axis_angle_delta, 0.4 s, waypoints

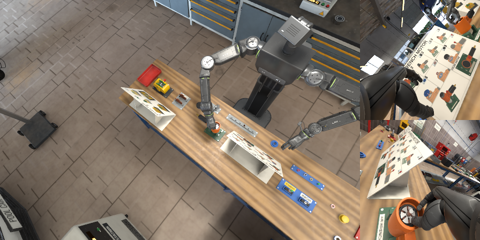R 574 -125 162, -11 11 -99, 65 76 1, 7, tips 13 25 104, 13 53 105, 6 37 61, -8 34 54, -18 33 49. L 413 346 218, 34 0 -94, -87 37 -31, 58, tips 12 -4 105, 20 -74 106, 5 -75 106, -8 -34 56, -18 -33 50. Base. Camera 996 97 1548, -20 -31 -93, -64 76 -12

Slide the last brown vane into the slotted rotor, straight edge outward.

right position: -3.4 3.0 2.4; rotation: -0.13 -0.09 -0.99 8.4; gripper: 0.7; thumb: 0.0 0.0 0.0; index: 0.0 0.0 0.0; middle: -0.1 0.0 0.1; ring: 0.0 0.0 0.2; little: 0.1 0.0 0.1
left position: 0.0 0.0 0.0; gripper: 5.8; thumb: 0.0 0.0 0.0; index: 0.0 0.0 0.0; middle: 0.0 0.0 0.0; ring: 0.0 0.0 0.0; little: 0.0 0.0 0.0
base: 0.0 0.0 0.0
